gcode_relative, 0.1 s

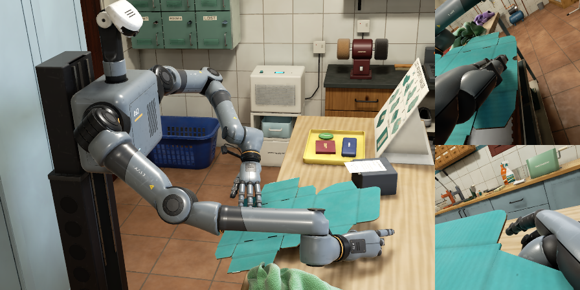R 785 -151 866, 12 87 -48, 98 -5 17, 71, tips 17 -13 122, 29 105 124, 6 44 75, -13 40 67. L 401 80 806, -5 -21 -98, -26 95 -19, 28, tips 58 -103 74, 33 -142 97, 6 -153 101, -22 -146 95. Base. Camera 748 -1454 1688, -24 89 -39, 97 24 -5

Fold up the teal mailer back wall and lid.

T1 G91 G1 X0.0 Y0.0 Z0.0 A0.0 B0.0 C0.0 S70.7
T2 G91 G1 X0.8 Y0.1 Z1.4 A0.0 B0.0 C0.0 S27.4
